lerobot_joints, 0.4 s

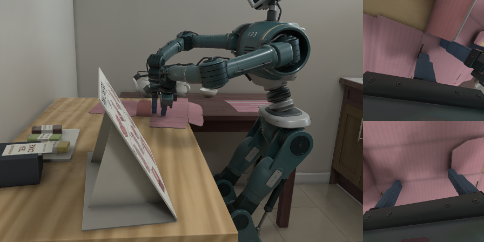R joints 89 28 -104 89 86 -77 63, 493 -123 18, 3 -6 -100, -2 -100 6, 100. L joints 77 26 -93 97 82 -56 70, 457 -20 21, 8 -46 -89, -1 -89 46, 0. Torso joints 387. Base. Camera 552 1415 405, -12 -95 -28, -99 11 3
{"right_j1.pos": 88.8, "right_j2.pos": 28.0, "right_j3.pos": -104.1, "right_j4.pos": 89.4, "right_j5.pos": 85.9, "right_j6.pos": -77.3, "right_j7.pos": 63.2, "right_grip.pos": 91, "left_j1.pos": 76.6, "left_j2.pos": 26.5, "left_j3.pos": -92.6, "left_j4.pos": 96.6, "left_j5.pos": 82.2, "left_j6.pos": -56.0, "left_j7.pos": 70.2, "left_grip.pos": 0, "t1.pos": 387.0, "forward.pos": 0.0, "left.pos": 0.0, "turn_left.pos": 0.0}

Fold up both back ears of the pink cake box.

{"right_j1.pos": 87.2, "right_j2.pos": 28.6, "right_j3.pos": -103.3, "right_j4.pos": 88.4, "right_j5.pos": 87.5, "right_j6.pos": -75.7, "right_j7.pos": 60.4, "right_grip.pos": 91, "left_j1.pos": 75.8, "left_j2.pos": 26.4, "left_j3.pos": -92.7, "left_j4.pos": 95.6, "left_j5.pos": 82.0, "left_j6.pos": -55.5, "left_j7.pos": 69.4, "left_grip.pos": 0, "t1.pos": 385.9, "forward.pos": -0.1, "left.pos": 0.0, "turn_left.pos": 0.0}
